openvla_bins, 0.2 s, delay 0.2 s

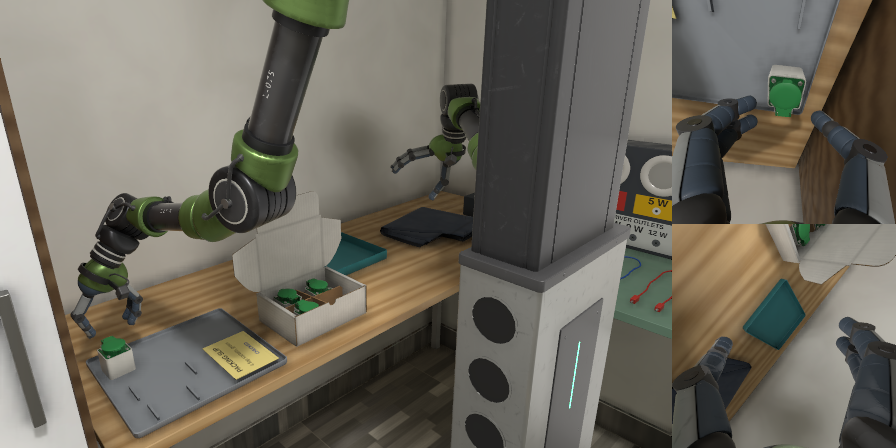R 209 -113 1330, -63 67 39, -78 -52 -36, 118, tips 0 -68 146, 12 67 147, -12 67 147. L -463 203 1036, -8 89 45, -71 27 -65, 60, tips 0 39 145, 12 -38 146, -12 -37 146. Base. Camera 653, -3 -94 -35

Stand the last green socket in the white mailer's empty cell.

128 128 128 128 128 128 238 128 128 128 128 128 128 128 128 128 128 128 128 128 128 128 121 128 128 128 128 128 128 128 128 128 128 128 128
